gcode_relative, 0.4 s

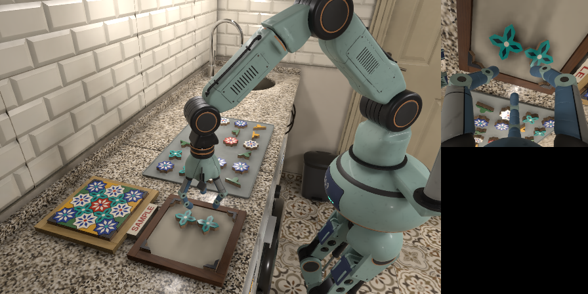R 520 170 58, -1 0 -100, 88 -47 0, 62, tips 0 -39 146, 33 19 147, -34 20 146. Base. Camera 484 795 596, -1 -86 -51, -100 0 3

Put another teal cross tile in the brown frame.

G91 G1 X27.3 Y-86.6 Z1.6 A-0.1 B0.2 C-14.9 S61.8
